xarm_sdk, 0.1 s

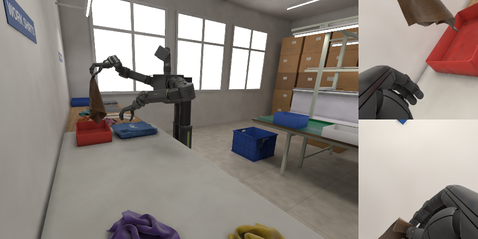R 611 -60 512, 48 13 -87, 84 23 50, 0, tips 15 37 103, 17 49 106, 3 47 105, -10 41 103, -24 43 92. L 453 200 222, 18 -10 -98, -85 49 -21, 40, tips 13 -13 104, 18 -66 105, 3 -66 105, -11 -66 102, -23 -68 92. Base. Camera 711 1370 514, -48 -84 -24, -87 49 3
right.set_servo_cartesian([611.1, -60.4, 511.9, 150.1, -0.1, 105.2])
right.set_gripper_position(0)
right.move_thumb(14.9, 36.7, 103.0)
right.move_index(17.1, 49.3, 106.2)
right.move_middle(2.9, 46.7, 105.2)
right.move_ring(-10.2, 40.7, 102.6)
right.move_little(-23.6, 43.2, 92.0)
left.set_servo_cartesian([452.6, 200.2, 221.8, -167.9, 0.0, -119.8])
left.set_gripper_position(420)
left.move_thumb(12.9, -13.3, 104.4)
left.move_index(17.7, -65.6, 105.3)
left.move_middle(3.4, -65.8, 105.4)
left.move_ring(-10.6, -66.1, 102.0)
left.move_little(-23.3, -67.5, 92.0)
base.move(0.0, 0.0, 0.0)

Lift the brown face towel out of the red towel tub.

right.set_servo_cartesian([611.1, -62.7, 511.8, 150.1, 0.0, 105.2])
right.move_thumb(14.7, 51.7, 95.8)
right.move_index(16.6, 34.5, 100.2)
right.move_middle(3.8, 42.0, 103.0)
right.move_ring(-10.2, 40.6, 102.6)
left.set_servo_cartesian([452.7, 198.5, 222.1, -168.0, 0.1, -119.8])
left.set_gripper_position(423)
left.move_thumb(13.1, -13.1, 104.4)
left.move_index(17.6, -65.7, 105.3)
left.move_middle(3.4, -65.9, 105.3)
left.move_ring(-10.6, -66.2, 102.0)
left.move_little(-23.2, -67.7, 92.0)
base.move(-3.1, 8.1, 0.0)
